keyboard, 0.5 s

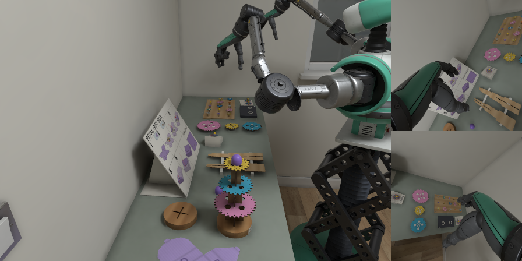R 346 238 1535, 0 100 0, -80 0 60, 96, tips 15 -12 123, 21 106 124, 4 106 125, -13 107 122, -28 104 102. L 131 287 1169, 4 100 1, 75 -2 -66, 79, tips 15 1 124, 24 -91 125, 6 -95 125, -10 -40 66, -21 -39 59. Base. Camera 751, -1 44 90, 100 3 0

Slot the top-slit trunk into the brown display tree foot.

L> a21 f102 s9 i3 e14 l8 x19 thumb 0 -6 0 index 0 4 0 middle 0 4 0 ring 0 0 -1
